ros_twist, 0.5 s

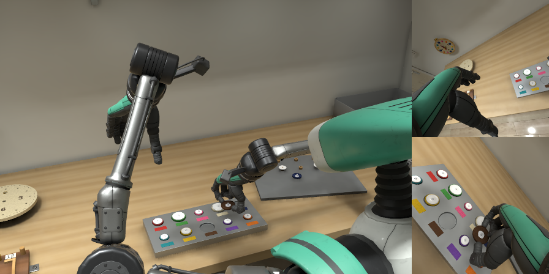R 534 25 891, -1 0 -100, 100 9 -1, 19, tips 17 23 106, 17 70 108, 6 44 68, -10 41 60, -21 40 54. L 467 285 1185, 0 0 -100, -100 0 0, 96, tips 15 12 123, 21 -106 124, 4 -106 125, -13 -107 122, -28 -104 102. Base. Camera -242 613 1578, 75 -50 -44, -57 -82 -3

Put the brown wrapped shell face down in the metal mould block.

right_twist: {linear: {x: 0.002, y: 0.122, z: -0.034}, angular: {x: 0.01, y: 0.00, z: 0.42}}
right_gripper: {position: 0.016}
right_thumb: {thumb_x: 0.000, thumb_y: 0.000, thumb_z: 0.000}
right_index: {index_x: 0.000, index_y: 0.000, index_z: 0.000}
right_middle: {middle_x: 0.000, middle_y: 0.000, middle_z: 0.000}
right_ring: {ring_x: 0.000, ring_y: 0.000, ring_z: 0.000}
right_little: {little_x: 0.000, little_y: 0.000, little_z: 0.000}
left_twist: {linear: {x: 0.000, y: 0.000, z: 0.000}, angular: {x: 0.00, y: 0.00, z: 0.00}}
left_gripper: {position: 0.096}
left_thumb: {thumb_x: 0.000, thumb_y: 0.000, thumb_z: 0.000}
left_index: {index_x: 0.000, index_y: 0.000, index_z: 0.000}
left_middle: {middle_x: 0.000, middle_y: 0.000, middle_z: 0.000}
left_ring: {ring_x: 0.000, ring_y: 0.000, ring_z: 0.000}
left_little: {little_x: 0.000, little_y: 0.000, little_z: 0.000}
cmd_vel: {linear: {x: 0.000, y: 0.000}, angular: {z: 0.000}}
